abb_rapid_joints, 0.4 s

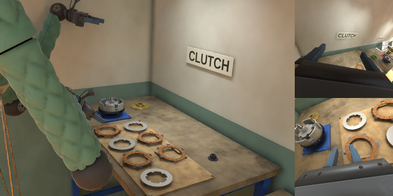R joints 24 14 -73 108 -23 -89 -98, 594 131 880, 78 -4 -63, -12 -99 -9, 36. L joints 19 11 24 124 67 -85 151, 720 351 1298, 74 -65 -18, -66 -75 2, 110. Torso joints 884. Camera -54 -1024 1416, 59 74 -31, 79 -61 4
T_ROB_R: MoveAbsJ [24.0,14.2,-72.8,108.4,-23.0,-89.0,-98.2], vmax, fine, tool0;
T_ROB_R: g_MoveTo 36.2;
T_ROB_L: MoveAbsJ [19.1,11.0,23.7,124.4,66.5,-84.9,150.7], vmax, fine, tool0;
T_ROB_L: g_MoveTo 110.0;
Set_torso [884.4];

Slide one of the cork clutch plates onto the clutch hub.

T_ROB_R: MoveAbsJ [24.0,14.3,-72.8,107.5,-23.0,-88.2,-97.9], vmax, fine, tool0;
T_ROB_L: MoveAbsJ [19.1,11.0,23.7,124.5,66.5,-84.9,150.7], vmax, fine, tool0;
